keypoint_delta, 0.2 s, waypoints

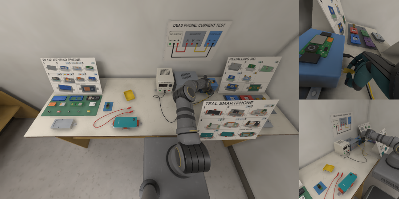R 491 702 565, 4 89 46, 91 16 -39, 3, tips 8 28 90, 16 48 92, 5 38 52. Base. Camera 735, 0 82 57, 100 0 0

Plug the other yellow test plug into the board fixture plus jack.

R499500501496500502505501498t501496500i499503499m500500500 B500500500
